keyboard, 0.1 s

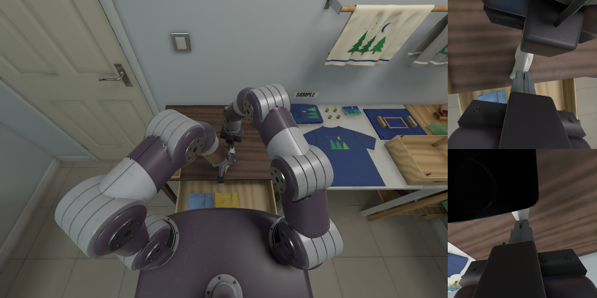R 36 717 483, 1 100 4, -96 0 29, 4. L 11 710 402, 14 88 46, 96 -1 -27, 4. Base. Head 0 57. Camera 1639, 0 84 54, 100 0 0

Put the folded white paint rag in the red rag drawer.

R> d7 r1 s6 e3 x2 L> d2 r1 s5 e3 x4
